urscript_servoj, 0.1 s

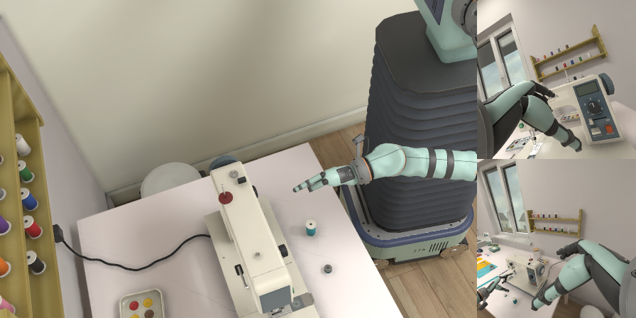R joints 69 67 -32 122 -109 63 -123, 419 -62 562, -11 75 -65, 96 25 13, 81, tips 13 -10 103, 18 89 104, 3 90 105. L joints -11 33 -4 116 -21 -30 95, 458 353 217, 76 -17 -62, -62 -46 -64, 61, tips 13 11 103, 13 -89 104, 5 -37 63. Torso joints 346. Camera 603 1044 1298, 0 -60 -80, -98 14 -11
servoj([1.2028, 1.1613, -0.5524, 2.1268, -1.9041, 1.1015, -2.1408]) # right
rq_move(0) # right
set_thumb([0.013, -0.010, 0.103]) # right
set_index([0.018, 0.089, 0.104]) # right
set_middle([0.003, 0.090, 0.105]) # right
servoj([-0.2004, 0.5809, -0.0776, 2.0171, -0.3673, -0.5152, 1.6574]) # left
rq_move(63) # left
set_thumb([0.013, 0.011, 0.103]) # left
set_index([0.013, -0.089, 0.104]) # left
set_middle([0.005, -0.037, 0.063]) # left
set_torso([0.346])

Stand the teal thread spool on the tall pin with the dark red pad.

servoj([-0.2652, 0.4626, -0.0457, 2.0280, -0.2703, -0.6877, 1.9206]) # left
set_thumb([0.013, 0.010, 0.103]) # left
